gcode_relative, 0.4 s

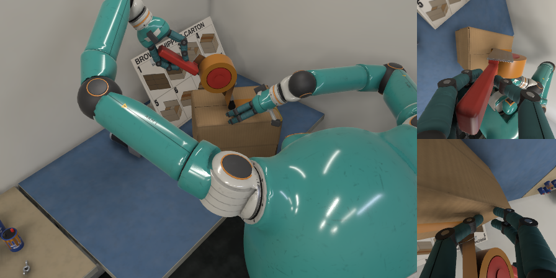R 410 82 1032, 42 65 -64, -66 70 28, 15, tips 0 -14 144, 12 20 148, -12 15 147. L 498 225 1195, -10 -56 -82, -10 -82 57, 17, tips 0 20 145, 12 -14 147, -12 -14 146. Base. Camera -433 412 1786, 70 -20 -69, -28 -96 0

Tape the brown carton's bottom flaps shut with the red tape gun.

T1 G91 G1 X0.0 Y0.0 Z0.0 A0.0 B0.0 C0.0 S21.1
T1 M100 (thumb) 0.0 -1.5 0.2
T1 M100 (index) 0.0 -1.5 -0.8
T2 G91 G1 X5.2 Y56.3 Z-3.3 A-1.0 B0.0 C0.9 S1.7
